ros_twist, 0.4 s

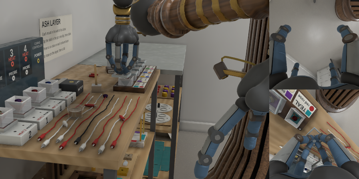R 483 -72 111, 0 0 -100, 21 98 0, 9, tips 0 -14 179, 14 0 179, 0 15 178, -14 0 179. L 196 755 138, 0 0 -100, 0 -100 0, 195, tips 0 110 179, 110 0 179, 0 -110 179, -110 0 179. Camera 408 1224 399, 2 -96 -27, -100 -2 3

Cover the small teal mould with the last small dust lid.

right_twist: {linear: {x: -0.026, y: -0.205, z: 0.008}, angular: {x: 0.01, y: 0.00, z: 0.15}}
right_gripper: {position: 0.000}
right_thumb: {thumb_x: 0.000, thumb_y: 0.000, thumb_z: 0.000}
right_index: {index_x: 0.000, index_y: 0.000, index_z: 0.000}
right_middle: {middle_x: 0.000, middle_y: 0.000, middle_z: 0.000}
right_ring: {ring_x: 0.000, ring_y: 0.000, ring_z: 0.000}
left_twist: {linear: {x: 0.000, y: -0.001, z: 0.001}, angular: {x: 0.00, y: 0.00, z: 0.00}}
left_gripper: {position: 0.195}
left_thumb: {thumb_x: 0.000, thumb_y: 0.000, thumb_z: 0.000}
left_index: {index_x: 0.000, index_y: 0.000, index_z: 0.000}
left_middle: {middle_x: 0.000, middle_y: 0.000, middle_z: 0.000}
left_ring: {ring_x: 0.000, ring_y: 0.000, ring_z: 0.000}
